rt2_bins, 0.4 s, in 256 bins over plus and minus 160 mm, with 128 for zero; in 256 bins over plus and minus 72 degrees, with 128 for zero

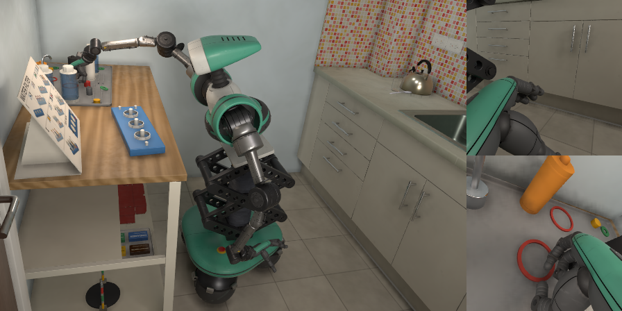R 717 -502 862, -1 0 -100, 83 -55 -1, 8, tips 17 30 106, 18 63 108, 6 44 74, -10 40 66, -22 39 60. L -112 351 381, -77 32 -55, 60 63 -48, 96, tips 15 12 123, 21 -106 124, 4 -106 125, -13 -107 122, -28 -104 102. Base. Camera 579 1476 1532, -31 -83 -47, -95 28 12

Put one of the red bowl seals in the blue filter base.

0 128 129 126 128 128 128 233 128 128 128 128 128 128 128 128 128 128 128 128 128 128 128 128 128 128 128 128 128 0 128 128 128 128 128 128 128 128 128 128 128 128 128 128 128 128 128 128
